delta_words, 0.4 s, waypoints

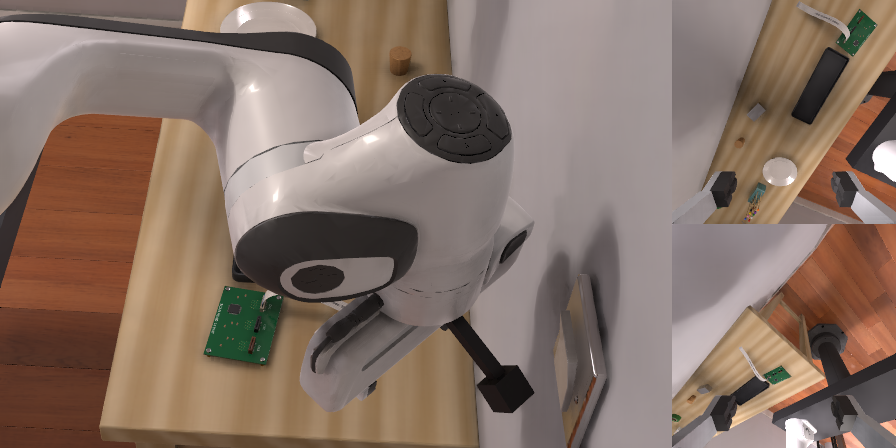R 94 698 533, 0 99 15, -73 10 -68, 80. L 49 665 1048, 7 99 -9, -91 2 -41, 80. Camera 987, 4 72 69, 100 -6 0

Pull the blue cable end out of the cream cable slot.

R left 6 down 5 away 12 tipnear 1 ccw 2 tipright 1 close 40 L right 0
